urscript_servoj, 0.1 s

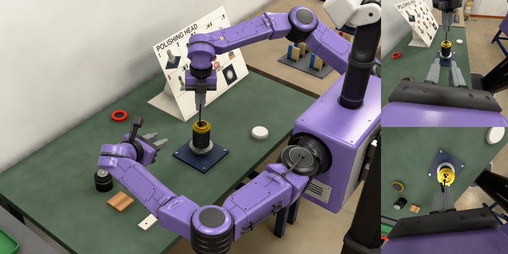R joints 116 0 75 71 87 104 84, 490 80 216, 0 0 -100, -77 -64 0, 3. L joints 103 87 76 99 132 86 -118, 471 303 228, 11 -92 -38, -99 -5 -15, 25. Torso joints 716. Base. Camera -302 1155 1215, 47 -61 -63, -79 -62 1
servoj([2.0332, -0.0037, 1.3135, 1.2350, 1.5220, 1.8174, 1.4605]) # right
rq_move(246) # right
servoj([1.7961, 1.5167, 1.3277, 1.7261, 2.3113, 1.4986, -2.0640]) # left
rq_move(187) # left
set_torso([0.716])
set_base([0.000, 0.000, 0.0000])

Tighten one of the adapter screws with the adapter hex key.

servoj([2.0405, -0.0032, 1.3108, 1.2360, 1.5277, 1.8182, 0.8216]) # right
rq_move(254) # right
set_base([0.000, 0.000, 0.0001])
